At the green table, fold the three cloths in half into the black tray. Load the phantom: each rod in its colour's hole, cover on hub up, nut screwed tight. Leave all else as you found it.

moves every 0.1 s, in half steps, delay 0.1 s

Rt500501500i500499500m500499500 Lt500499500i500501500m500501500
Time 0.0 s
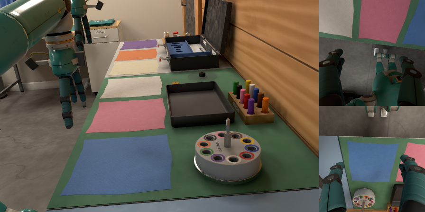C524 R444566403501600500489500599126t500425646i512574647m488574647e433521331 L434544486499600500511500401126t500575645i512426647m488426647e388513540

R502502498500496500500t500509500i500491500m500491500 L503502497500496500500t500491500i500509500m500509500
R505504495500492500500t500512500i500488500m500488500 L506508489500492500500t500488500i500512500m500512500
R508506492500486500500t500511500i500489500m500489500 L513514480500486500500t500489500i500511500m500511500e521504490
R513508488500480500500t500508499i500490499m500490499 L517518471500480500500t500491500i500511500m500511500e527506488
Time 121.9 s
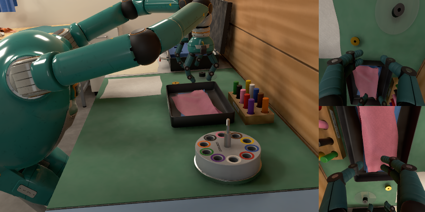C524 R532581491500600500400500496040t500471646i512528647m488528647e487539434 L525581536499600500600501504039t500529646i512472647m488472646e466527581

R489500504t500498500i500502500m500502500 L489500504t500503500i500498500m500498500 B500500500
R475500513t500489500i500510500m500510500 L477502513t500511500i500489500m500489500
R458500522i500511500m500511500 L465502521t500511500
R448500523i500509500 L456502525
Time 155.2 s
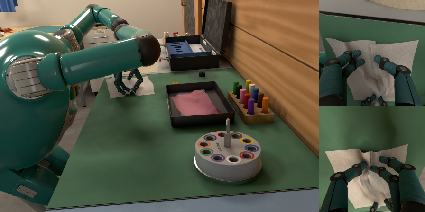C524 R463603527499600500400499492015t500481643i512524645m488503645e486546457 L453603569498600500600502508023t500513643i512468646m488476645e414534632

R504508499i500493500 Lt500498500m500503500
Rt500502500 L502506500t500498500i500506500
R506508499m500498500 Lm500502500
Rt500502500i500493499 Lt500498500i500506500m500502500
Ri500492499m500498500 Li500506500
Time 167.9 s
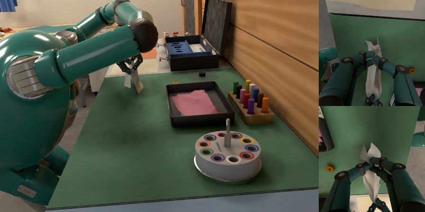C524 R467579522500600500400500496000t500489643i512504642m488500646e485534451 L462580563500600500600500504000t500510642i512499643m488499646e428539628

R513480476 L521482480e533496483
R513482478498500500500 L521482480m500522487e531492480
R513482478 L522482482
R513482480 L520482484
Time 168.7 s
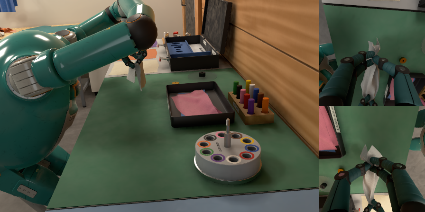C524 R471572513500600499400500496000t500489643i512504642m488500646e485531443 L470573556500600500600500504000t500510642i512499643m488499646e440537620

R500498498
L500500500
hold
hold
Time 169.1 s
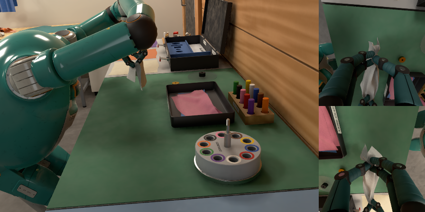C524 R472571513500600499400500496000t500489643i512504642m488500646e485531443 L470573555500600500600500504000t500510642i512499643m488499646e440537620

hold
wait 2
R502500490 L504500491
R507502479 L507502479
R510502463 L510502465
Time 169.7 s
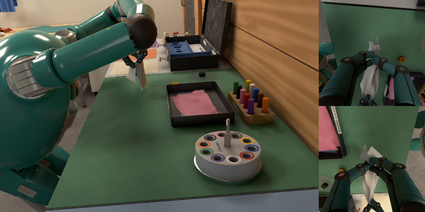C524 R472572512500600499400500496000t500489643i512504642m488500646e485531440 L471573554500600500600500504000t500510642i512499643m488499646e442537619

R512504454e495490448 L512502454e532486468
R516504448e488480436 L514502446e532474464
R517502442e488488434 L515502442
R515504440 L515504440
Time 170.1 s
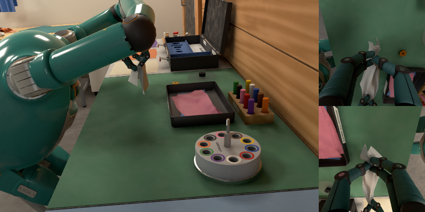C524 R475572501500600499400500496000t500489643i512504642m488500646e483529428 L473573544500600500600500504000t500510642i512499643m488499646e450534610

R517504440 L517504440
R517504440500500500500 L517502440
R517504440 L515502440
R517504440 L516504438
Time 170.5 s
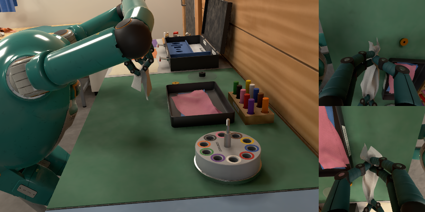C524 R478573488500600500400500496000t500489643i512504642m488500646e480532414 L477574530500600500600500504000t500510642i512499643m488499646e460534599

R517504442500500500500 L515504440
R517504442e474504441 L515502440
R517504440 L515502440
R515504440 L515502440
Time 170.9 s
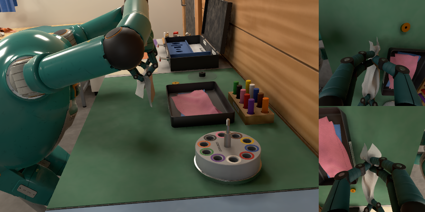C524 R482574475500600500400500496000t500489643i512504642m488500646e475534401 L480575516500600501600500504000t500510642i512499643m488499646e466533586

R517504442 L517504440
R522506446500500500500 L523506444
R527510453 L527508451
R531512470 L531512470
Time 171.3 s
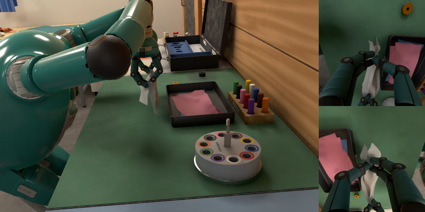C524 R486575462500600500400500496000t500489643i512504642m488500646e469536392 L485576504500600501600500504000t500510642i512499643m488499646e470534574

R534514487 L534516487
R535516498 L535516498
R536516502 L536514502
R536514502500500498500e507502508 L536512502
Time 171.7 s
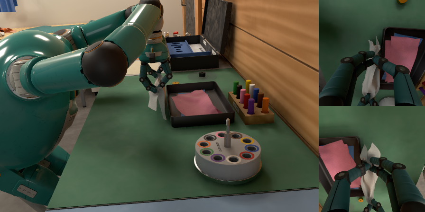C524 R494579459500600500400500496000t500489643i512504642m488500646e470539392 L492579501500600500600500504000t500510642i512499643m488499646e471536571

R534510501 L536510502
R534508501 L534508501
R534510503 L534508501
R536508504 L534508501
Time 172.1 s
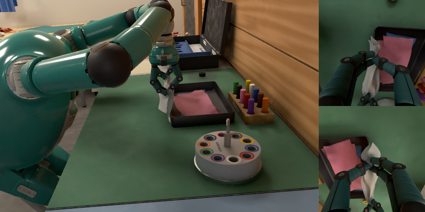C524 R502581459500600500400500496000t500489643i512504642m488500646e472540394 L500581501500600500600500504000t500510642i512499643m488499646e472538569

R534508501 L534508503
R533508501 L532508503
R531508501 L531508501
R531508501 L531508501500500498500
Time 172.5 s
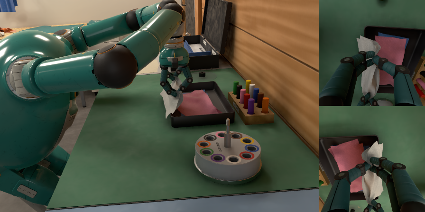C524 R509583460500600500400500496000t500489643i512504642m488500646e474541397 L508583501500600500600500504000t500510642i512499643m488499646e473539566

R530510503 L531510501
R530510503 L531510501
R529510500 L530510503
R528512502502500500500 L528510502
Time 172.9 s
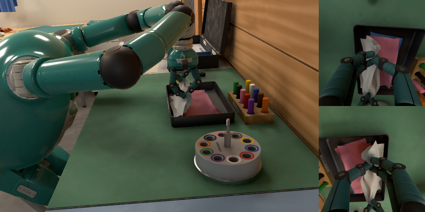C524 R515584460500600500400500496000t500489643i512504642m488500646e476542399 L514585502500600500600500504000t500510642i512499643m488499646e473540564

R528512502502500502500 L527512500500500502500
R526512502499500504500 L527512500499500504500
R522514501499500504500 L524514501499500504500
R522516501501500504500 L522514503501500506500
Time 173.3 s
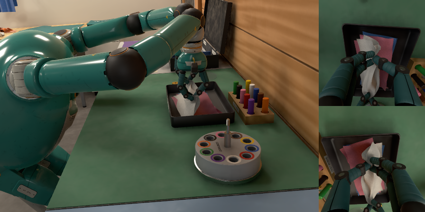C524 R522588460498600500400498496000t500489643i512504642m488500646e479545403 L520588502498600500600502504000t500510642i512499643m488499646e474542558

R522516501501500506500 L522516501501500506500
R522518501498500508500e508502518 L523516499499500506500
R520518500499500506500 L520518500499500506500
R520518500 L518518502
